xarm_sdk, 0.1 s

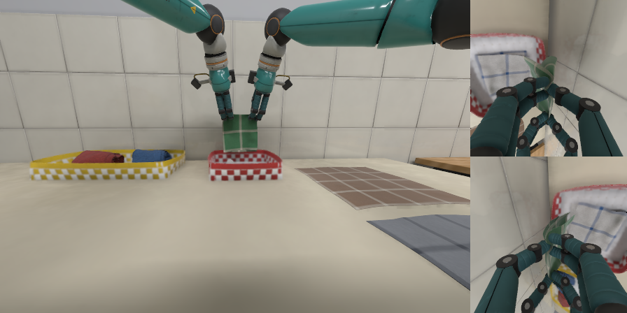R 733 -95 958, 52 16 -84, -85 0 -52, 0, tips 0 -6 143, 12 8 145, -12 7 145. L 730 -8 959, 51 -18 -84, 85 -1 52, 0, tips 0 6 144, 12 -7 145, -12 -7 145. Base. Head -3 12. Camera 185 -5 933, 98 -5 -21, -5 -100 0
right.set_servo_cartesian([732.6, -94.8, 957.6, -148.1, 8.0, -85.1])
right.set_gripper_position(0)
right.move_thumb(0.0, -6.0, 143.3)
right.move_index(11.5, 7.6, 144.9)
right.move_middle(-11.5, 7.3, 145.1)
left.set_servo_cartesian([729.8, -7.9, 958.7, 148.0, 8.5, 84.2])
left.set_gripper_position(0)
left.move_thumb(0.0, 6.0, 143.7)
left.move_index(11.5, -7.3, 145.0)
left.move_middle(-11.5, -6.7, 145.1)
base.move(0.0, 0.0, 0.0)
head.move(-2.9, 12.1)

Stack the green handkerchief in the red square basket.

right.set_servo_cartesian([745.8, -95.6, 951.8, -146.6, 7.7, -84.9])
right.move_thumb(0.0, 1.1, 140.0)
right.move_index(11.5, 2.1, 142.8)
right.move_middle(-11.5, 0.6, 142.2)
left.set_servo_cartesian([743.1, -7.4, 954.0, 146.3, 8.5, 84.0])
left.move_thumb(0.0, -1.9, 140.0)
left.move_index(11.5, -0.5, 142.1)
left.move_middle(-11.5, -0.3, 142.2)
base.move(0.1, 0.1, 0.0)
